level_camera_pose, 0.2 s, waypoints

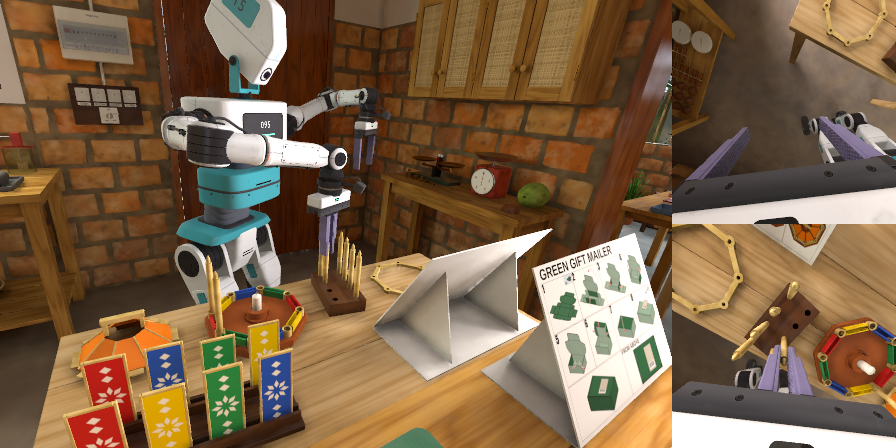R -3 395 851, 0 100 0, -60 0 -80, 13. L 125 238 1358, 0 100 0, -44 0 -90, 128. Base. Camera 538, 2 35 94, 100 -6 0
R499599463500600500440500420013 L531559589500600500456500410128 B500500500

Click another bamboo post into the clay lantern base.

R499592463500600500439500420000 L531559590
